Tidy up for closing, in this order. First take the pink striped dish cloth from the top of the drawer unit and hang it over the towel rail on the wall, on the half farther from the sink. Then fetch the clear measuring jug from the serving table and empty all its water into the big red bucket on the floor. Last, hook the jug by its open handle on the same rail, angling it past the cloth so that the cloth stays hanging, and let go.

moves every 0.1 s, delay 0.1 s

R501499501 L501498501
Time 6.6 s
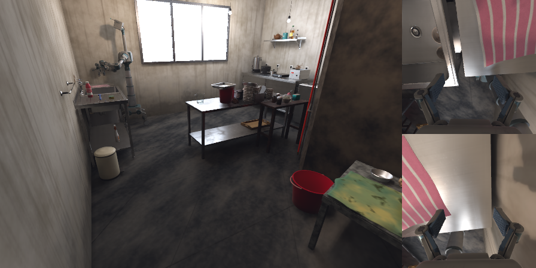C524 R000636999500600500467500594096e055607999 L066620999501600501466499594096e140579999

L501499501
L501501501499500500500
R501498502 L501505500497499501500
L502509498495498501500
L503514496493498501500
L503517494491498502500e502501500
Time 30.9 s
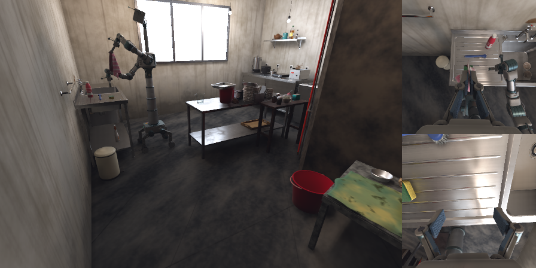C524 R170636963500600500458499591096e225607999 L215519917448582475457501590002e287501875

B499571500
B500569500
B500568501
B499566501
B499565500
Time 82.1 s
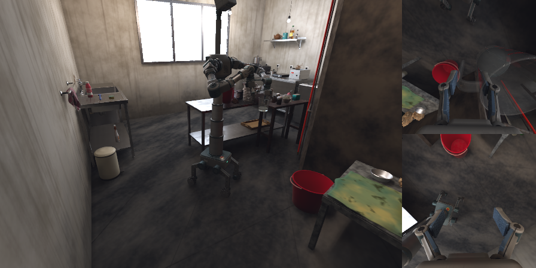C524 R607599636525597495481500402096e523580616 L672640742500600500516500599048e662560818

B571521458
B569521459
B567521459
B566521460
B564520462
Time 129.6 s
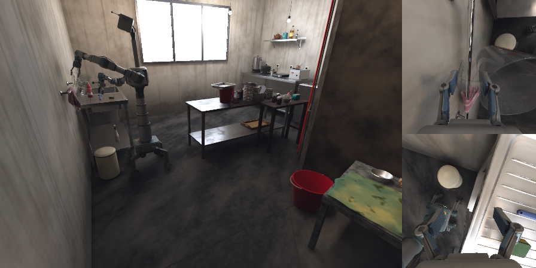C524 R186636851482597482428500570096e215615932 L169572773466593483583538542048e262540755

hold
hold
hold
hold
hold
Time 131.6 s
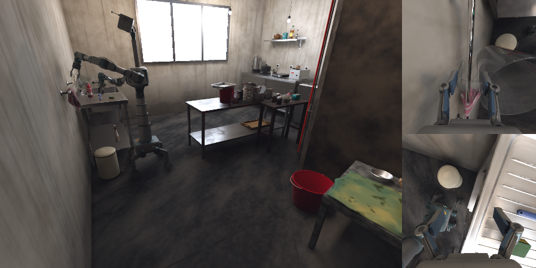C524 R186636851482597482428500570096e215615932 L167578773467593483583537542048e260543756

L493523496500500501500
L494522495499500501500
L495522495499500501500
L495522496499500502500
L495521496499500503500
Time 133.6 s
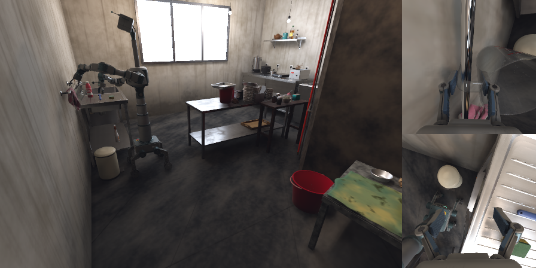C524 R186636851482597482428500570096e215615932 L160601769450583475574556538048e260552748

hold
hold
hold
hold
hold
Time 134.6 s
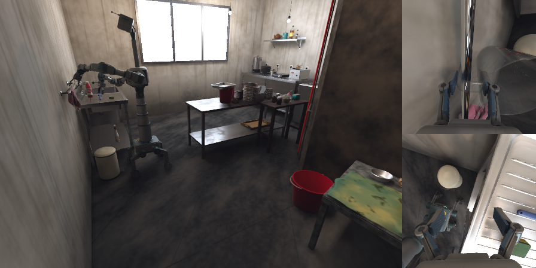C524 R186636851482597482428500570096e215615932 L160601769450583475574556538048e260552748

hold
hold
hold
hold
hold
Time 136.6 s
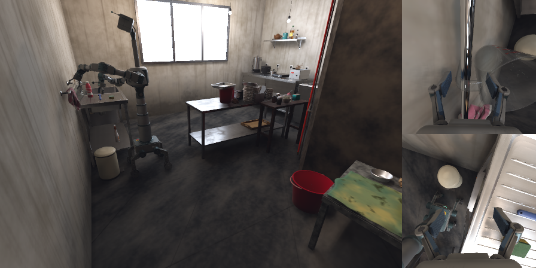C524 R186636851482597482428500570096e215615932 L160601770450583475573556538072e260552748

L507491502
L511484504
L514478505
L517475507500501500503
L519473509500502500500
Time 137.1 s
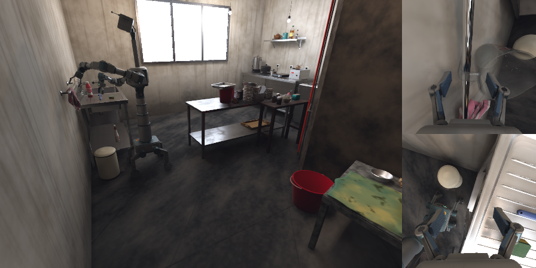C524 R186636851482597482428500570096e215615932 L166591773449582475574557537075e263546746

L522473510500503499510e511483498
L526472513500507499500
L530471515500510500509
L532473515500512500500
L531476514500512499506
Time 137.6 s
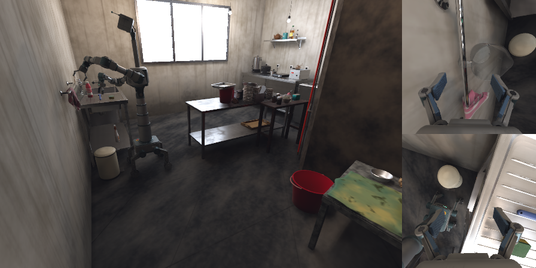C524 R186636851482597482428500570096e215615932 L180577780446582483579557525093e272537741

L524481511500510499500
L517486509501508500500
L510493505
hold
hold
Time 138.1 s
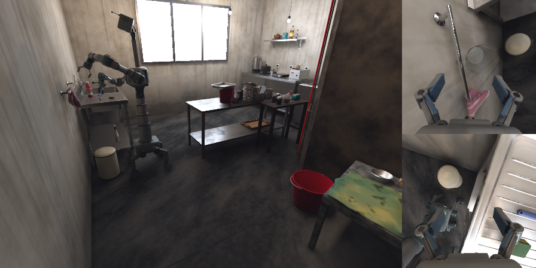C524 R186636851482597482428500570096e215615932 L186573783445583489581556518096e277535737

hold
hold
L502498499
hold
hold
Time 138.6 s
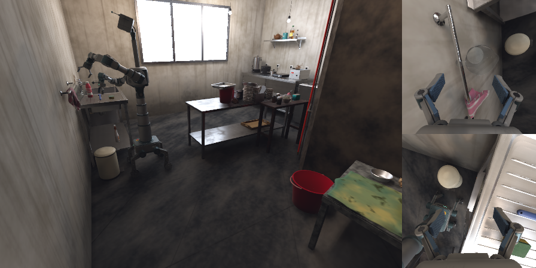C524 R186636851482597482428500570096e215615932 L186573783445583489581556518096e277535737

hold
hold
hold
hold
hold
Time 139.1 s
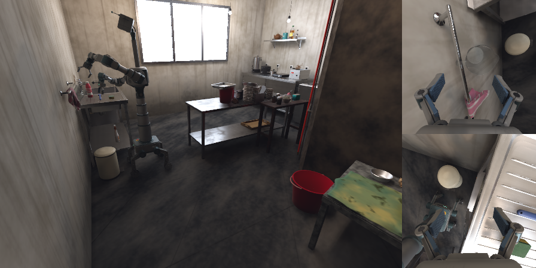C524 R186636851482597482428500570096e215615932 L186573783445583489581556518096e277535737

hold
hold
hold
hold
hold
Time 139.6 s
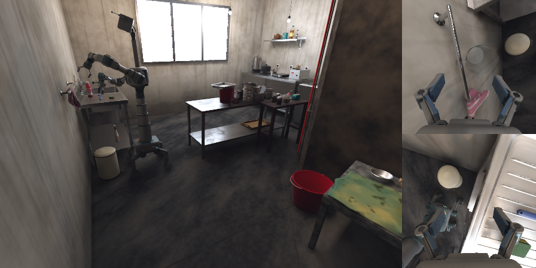C524 R186636851482597482428500570096e215615932 L186573783445583489581556518096e277535737

hold
hold
hold
hold
hold
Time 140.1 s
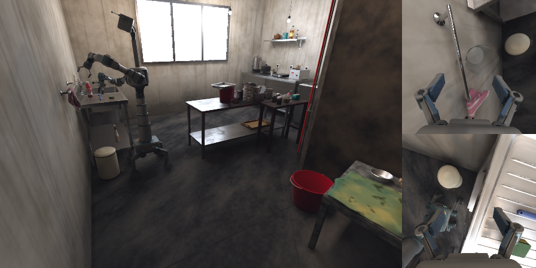C524 R186636851482597482428500570096e215615932 L186573783445583489581556518096e277535737

hold
hold
hold
hold
hold
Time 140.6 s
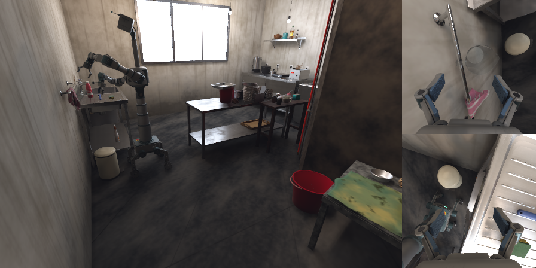C524 R186636851482597482428500570096e215615932 L186573783445583489581556518096e277535737

hold
hold
hold
hold
hold
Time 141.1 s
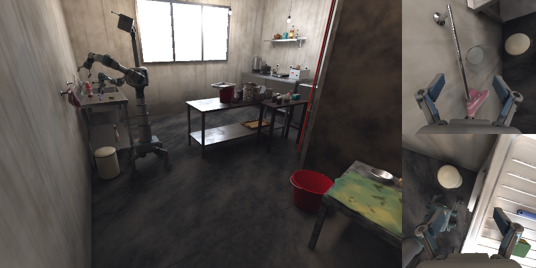C524 R186636851482597482428500570096e215615932 L186573783445583489581556518096e277535737

hold
hold
hold
hold
hold
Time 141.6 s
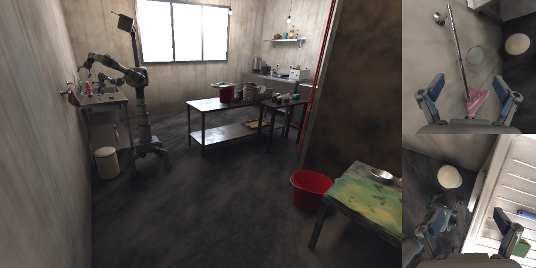C524 R186636851482597482428500570096e215615932 L186573783445583489581556518096e277535737

hold
hold
hold
hold
hold
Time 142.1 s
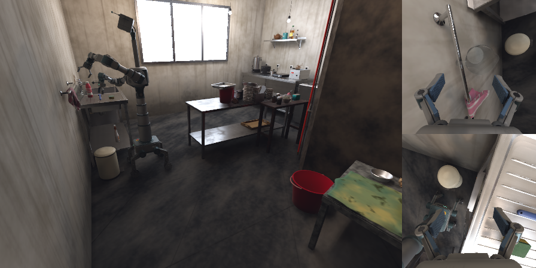C524 R186636851482597482428500570096e215615932 L186573783445583489581556518096e277535737

hold
hold
hold
hold
hold
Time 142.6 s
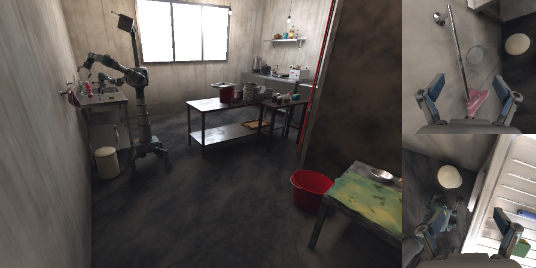C524 R186636851482597482428500570096e215615932 L186573783445583489581556518096e277535737

hold
hold
hold
hold
hold
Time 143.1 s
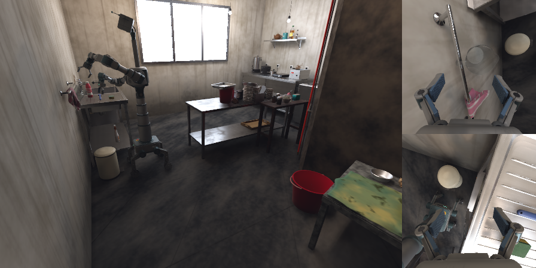C524 R186636851482597482428500570096e215615932 L186573783445583489581556518096e277535737

hold
hold
hold
hold
hold
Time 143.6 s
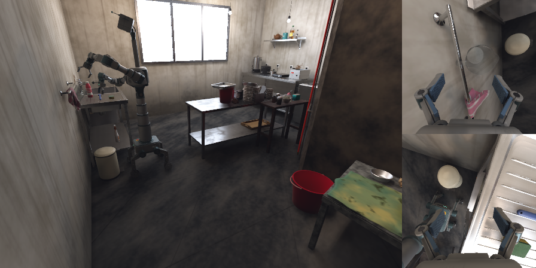C524 R186636851482597482428500570096e215615932 L186573783445583489581556518096e277535737

hold
hold
hold
hold
hold
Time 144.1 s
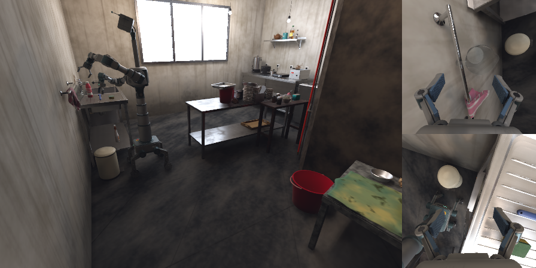C524 R186636851482597482428500570096e215615932 L186573783445583489581556518096e277535737

hold
hold
hold
hold
hold
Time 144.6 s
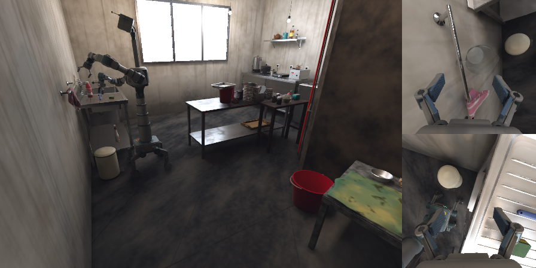C524 R186636851482597482428500570096e215615932 L186573783445583489581556518096e277535737

hold
hold
hold
hold
hold
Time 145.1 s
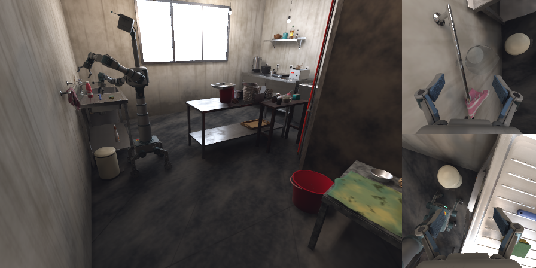C524 R186636851482597482428500570096e215615932 L186573783445583489581556518096e277535737

hold
hold
hold
hold
hold
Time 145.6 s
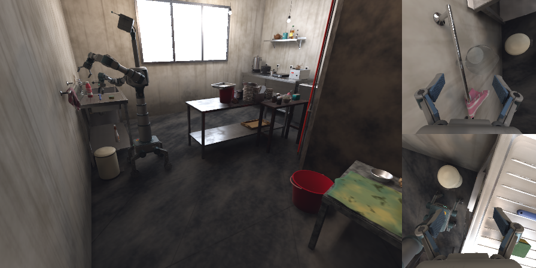C524 R186636851482597482428500570096e215615932 L186573783445583489581556518096e277535737

hold
hold
hold
hold
hold
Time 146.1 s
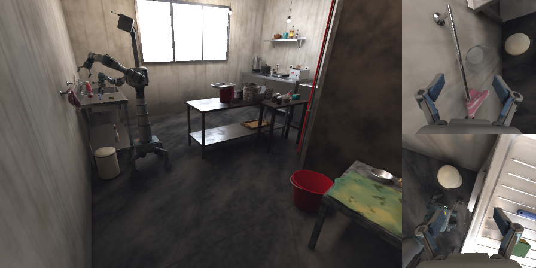C524 R186636851482597482428500570096e215615932 L186573783445583489581556518096e277535737

done
